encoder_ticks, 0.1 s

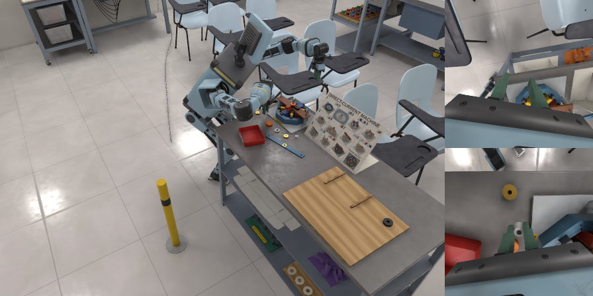R joints 142 38 -91 128 -76 89 -69, 392 -126 55, 0 0 -100, 37 93 0, 18. L joints 149 21 -93 59 105 -104 71, 637 181 188, 1 -1 -100, 54 -84 1, 40. Torso joints 253. Base. Camera 956 -1867 1395, -34 66 -67, 91 42 -4
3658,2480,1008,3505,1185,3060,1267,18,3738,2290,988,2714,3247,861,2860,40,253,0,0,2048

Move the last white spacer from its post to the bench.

3642,2504,973,3533,1147,3034,1267,9,3738,2290,988,2713,3247,860,2860,40,252,0,0,2048
